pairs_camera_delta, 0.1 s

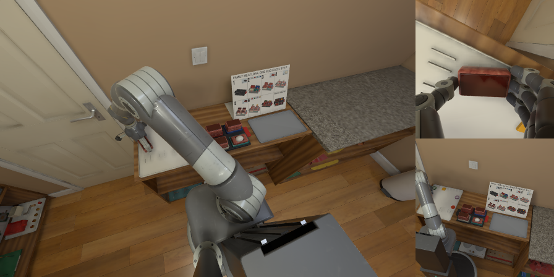R -390 24 878, 0 55 84, -64 -64 42, 95, tips 0 -62 176, 30 56 178, 0 57 178, -30 56 178. Base. Camera 789, 0 -55 -84

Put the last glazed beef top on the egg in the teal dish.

position x=+0 y=+0 z=+0 grip=-17 thumb thumb_x=+0 thumb_y=+9 thumb_z=+0 index index_x=+0 index_y=-5 index_z=+0 middle middle_x=+0 middle_y=-4 middle_z=+0 ring ring_x=+0 ring_y=-5 ring_z=+0 | base forward=+0 left=+0 turn_left=+0.0
